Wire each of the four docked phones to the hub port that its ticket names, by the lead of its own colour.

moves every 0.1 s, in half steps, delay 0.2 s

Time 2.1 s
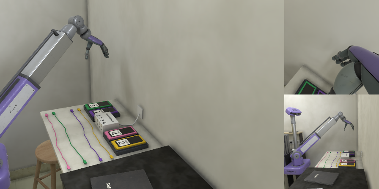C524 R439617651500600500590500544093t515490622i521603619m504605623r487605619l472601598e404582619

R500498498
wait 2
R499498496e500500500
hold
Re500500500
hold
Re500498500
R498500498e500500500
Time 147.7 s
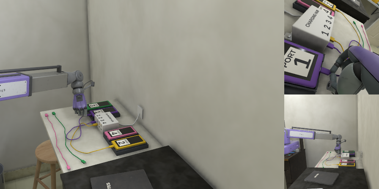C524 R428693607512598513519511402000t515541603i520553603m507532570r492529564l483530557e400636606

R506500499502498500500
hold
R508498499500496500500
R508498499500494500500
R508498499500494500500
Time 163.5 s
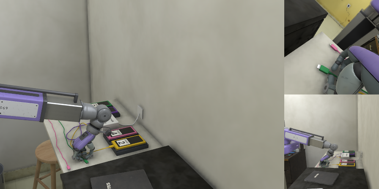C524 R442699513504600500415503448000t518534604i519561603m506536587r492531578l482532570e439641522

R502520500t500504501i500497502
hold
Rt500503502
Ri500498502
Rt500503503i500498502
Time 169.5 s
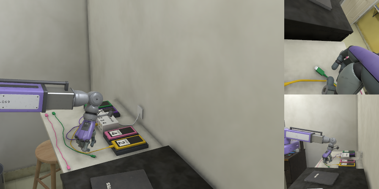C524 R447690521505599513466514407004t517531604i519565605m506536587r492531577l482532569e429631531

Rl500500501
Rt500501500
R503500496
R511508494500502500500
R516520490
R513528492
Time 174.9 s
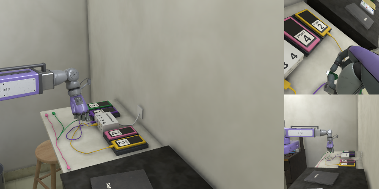C524 R434673563497596527551525417000t518537605i520556602m507533570r492529565l483531557e401616552

R459496581506468501500
R465496569504472501500
R480498539
R494498511502494500500i500493497m500500499r500500498l501500500
hold
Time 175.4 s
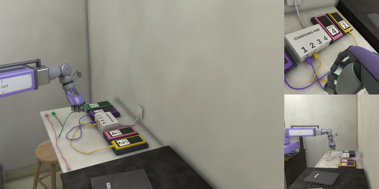C524 R424672583490595528571527435000t518537605i520556602m507532570r492529565l483531557e391615564

hold
hold
hold
hold
hold
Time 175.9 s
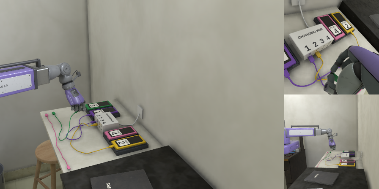C524 R423672584489595528572527436000t518537605i519557603m507532570r492528564l483531557e391615565

hold
R491512509500498500500
R478526523498496500500
R468538535494494499500
R465540541494492497500
R462544547494494497500
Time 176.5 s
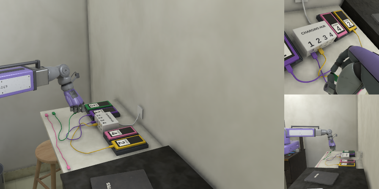C524 R421675587489596527573526437000t518537605i519557603m507533570r492528564l483531557e389617567

R462540549494496499500
R462538551494502499500
R461534553494506499500
R463532555494510499500
R465528557494512499500
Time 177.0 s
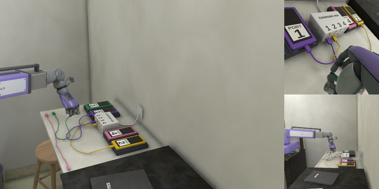C524 R411686599490597521575521437000t518537605i519557603m507532570r492528564l483531557e381627580

R471524554494516499500
R478522549494520501500
R491518547494526501500
R499514544494528501500
R507510535496526501500
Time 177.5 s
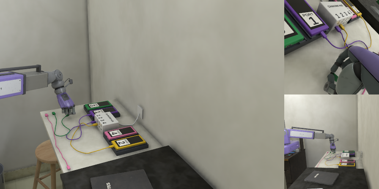C524 R404693613494598517566517426000t518537605i519557603m507532570r492528564l483531557e376634598

R508510526496522501500t500510493i502492495
R507510517498516502500
R508512513500510500500
R507508505t501509495i500494496
R504502501500502500500t501507498i500495498
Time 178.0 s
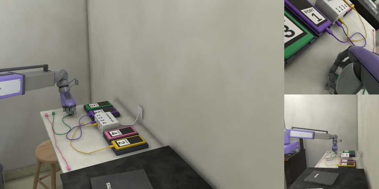C524 R405697621496599514550514414000t517542601i521552601m507532570r492528564l483531557e380638613

hold
hold
Rt502507496i501494496
hold
R500488498500498500500i501494496
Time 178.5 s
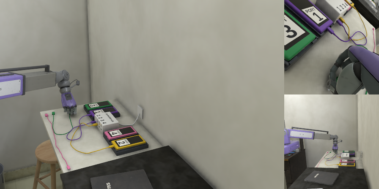C524 R406698622496599514549514414000t517543603i520552602m507532570r492528564l483531557e381639614

R498474498500496500500t501501500i498500500m500499499r500500497l500500498
R498470498500486500500t500499500i498501500m500500502r500501499l500500502
R496478497500476500500m500500503r499501501
R497486495500468500500t500498500i500502500r499500502l500500502
R495488495500464502500t500493501i499507502m500502510r499500503l500500508
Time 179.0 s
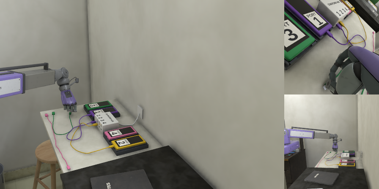C524 R406694622495599513554514417000t517542603i520554602m507532570r492529564l483531556e381636613

R494488497500462502500t500489501i498512503m500502508r500501509l500501511
R494490497500462500500t500488502i498512502m499503512r500501507l500501507
R496490497500462500500t501492502r500501504
R496492497500462500500t500497500m499502506r500501503l500501502
R496492497500462500500
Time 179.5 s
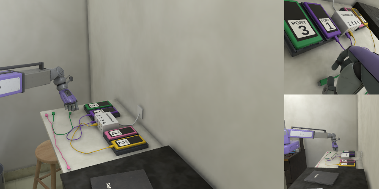C524 R404691621491599510578514438005t517530604i518566605m506535582r492530573l482531566e376633608

R494492497500464500500t500500499r500501503l500501503
R494492497500464502500r499501503l500501504
R495492495500464502500
R495492495500464500500l500500501
R494492497500462500500l500500501
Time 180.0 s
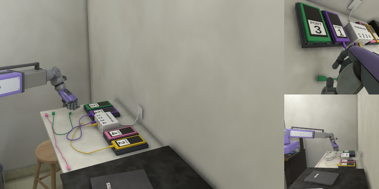C524 R403690621487599506593514467008t517529604i518568605m506536586r491531577l482533569e373632601

R496494497500464500500
R496494497500466500500
R496494497500472500500t500501500
R496494497500478500500
R498496498500488500500
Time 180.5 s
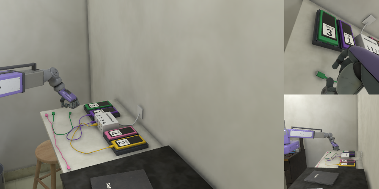C524 R402688620486599501599514498008t517529604i518568605m506536586r491532579l481532570e372630594

hold
hold
R500508502500494500500t500501500
R501520504500486500500t500501499r500500499
R501532506500482500500t500504499i500497499m500499498r501499497l501499498
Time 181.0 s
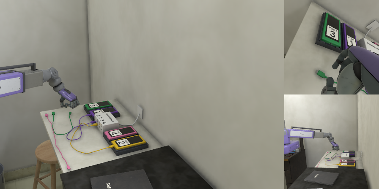C524 R402688620486599499599514505007t517529604i518568605m506536586r491532579l481532570e372630592

R501536506500484500500t500501500i500499500m500500501r500500499l501500501
R499534504t500501500m501500500l501500500
R500528500t500498501m500501502r500500501l500501502
R500522498t500500499i500499500m500501500l500500501
R500516498t501503498i501496498m500499497r500499497l501500498
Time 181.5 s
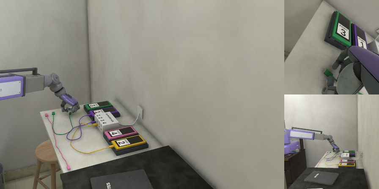C524 R402696622486599497598514517004t517532604i518567605m506536586r491531578l482532570e373636592

R498512498t501507497i501494498m500498496r500499496l502499496
Rt500505499i500496500m500498496r500499496
Rt500505499i500497501m500498496r500499496l502499496
Rt500504499i500498501m500498496r500499496l501499496
Ri500498501m500499496r500499496l501499496
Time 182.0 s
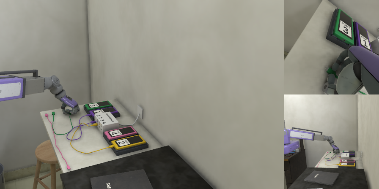C524 R402699622486599498598514517000t518536602i519560601m506534583r491531576l483531567e373639592

Rt501505498i501496500m500499496r500499496l501499496
Rt501506498i501495500m500499496r500499496l501500496
R498506498i501494500m500499496r500499496
Rt500506498m500499496r500499496
Rm500499496r500499496l500500498
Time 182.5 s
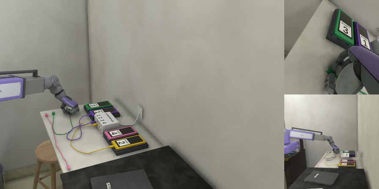C524 R402699622486599498598514517000t518537602i520559601m506533577r492529571l484530560e373639592

R498508498500498500500i500495499m500500497r500500496
hold
Rm500501498r500500497l500501500
hold
hold
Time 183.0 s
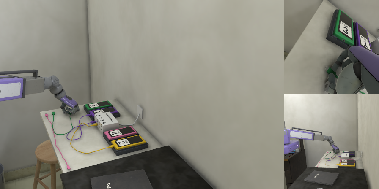C524 R402699622487599498598514517000t518537603i519559601m507532571r492528565l483531557e372639592

R498498498t501507497i501494499m500500499r500501498
R498486498
R498474498r500501498
R500468498500502500500t501510495i502492496
R502468502502512502500
R501474506503522505500
R501480508505530505500
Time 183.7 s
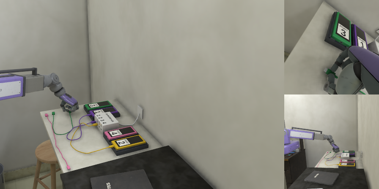C524 R402695622486599498598514517000t518537604i520558603m507532570r492529564l483531557e372636592

R503486507505536505500
R503492507505540505500
R503494509507540505500
R503496509507540505500
R503496507507540505500
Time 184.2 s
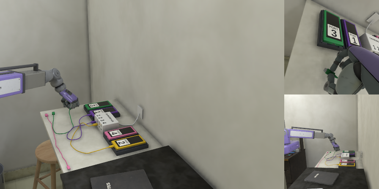C524 R402691624483598506598518491000t518538605i521558603m507532570r492529564l483531556e373632597

R505496505507540505500
R505496505508540503500
R508496503510540504500
R510496502510540504500
R512498500510540504500
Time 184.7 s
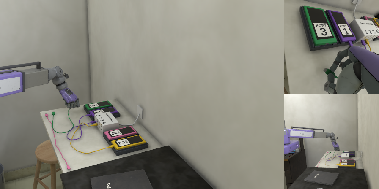C524 R403690627483597519588523459000t518538605i521558603m507532570r492529564l483531556e376631603

R514498498510540502500t501511493
R517498497510540502500
R519500493510540500500
R521500493510538500500
R524502492510538500500
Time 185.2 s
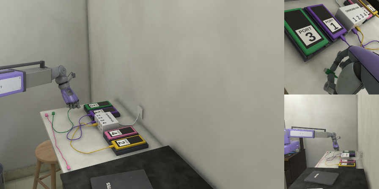C524 R407690628490594532568530433000t518538605i521558603m507532570r492529564l483531556e380630605

R527502494510532500500
R529504496508526499500
R530506501504514499500
R530506503
R520504501
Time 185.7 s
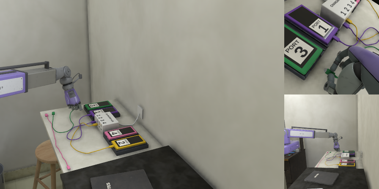C524 R413690627502591542545536418000t518538605i521558603m507532570r492529564l483531556e386631605

hold
hold
hold
Rt502511492i499493496
R500498498500502500500
R498496498
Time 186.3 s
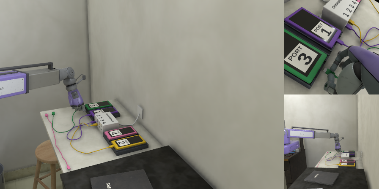C524 R418692628503591542543536418000t518538605i521558603m507532570r492529564l483531556e389632606

Ri501494497
hold
R500498498
hold
hold
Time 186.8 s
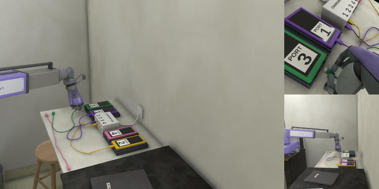C524 R417691628504591542543536417000t519538605i519558603m507532570r492529564l483531556e389632606

R502498500499496506500
R504498501498492512500
R506500501496490515500
R504500501496490515500
R504500501496490515500
R504498501496490515500
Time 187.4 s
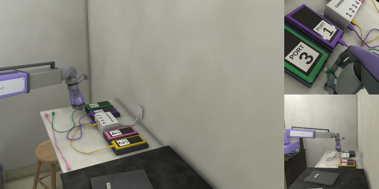C524 R418692628496591540544538418000t519538605i519558603m507532570r492529564l483531556e393632607

R502498500496494510500
hold
hold
R502498498
R504498501
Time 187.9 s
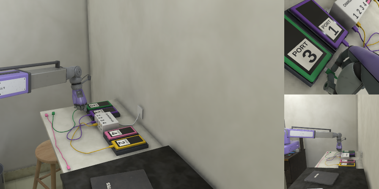C524 R418692629484592536545539420000t519538605i519558603m507532570r492529564l483531556e398631609

hold
R502498500
R502498498
R504498499
R504498499
